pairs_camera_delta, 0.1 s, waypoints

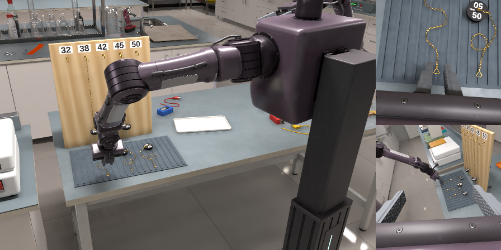R 295 -385 1293, -91 41 -8, -21 -28 93, 110. L -304 140 1328, -19 54 82, 94 -14 32, 17. Base. Camera 1617, 2 -89 -45

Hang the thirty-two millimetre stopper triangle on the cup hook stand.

R: position x=+1 y=+0 z=+0 rotation rx=+0.0 ry=-0.1 rz=+0.1 | L: position x=-1 y=+15 z=+5 rotation rx=+0.0 ry=-0.2 rz=+0.1 | base forward=+0 left=+0 turn_left=+0.0
